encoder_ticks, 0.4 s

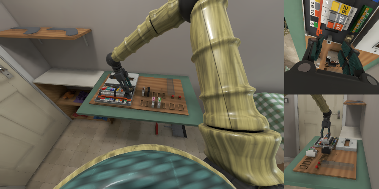R joints 128 8 41 98 -52 -68 -10, 713 -17 126, -9 -26 -96, 94 -35 1, 52. Torso joints 598. Base. Head -12 46. Camera 129 -16 627, 68 -14 -72, -21 -98 0
3503,2144,2517,3159,1453,1273,1932,52,598,0,0,2048,1912,2571

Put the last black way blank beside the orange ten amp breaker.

3535,2237,2465,3229,1411,1291,1895,62,597,0,0,2048,1912,2571
